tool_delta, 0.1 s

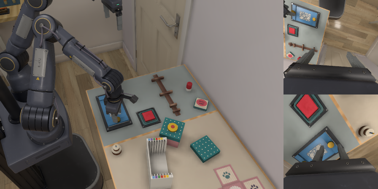R -112 880 640, 0 100 0, -22 0 -98, 45. L -131 616 982, 0 100 0, -54 0 84, 110. Base. Camera 1794, 0 76 66, 100 0 0

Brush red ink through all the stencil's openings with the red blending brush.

R500500487500500486500 L500500500500500500500
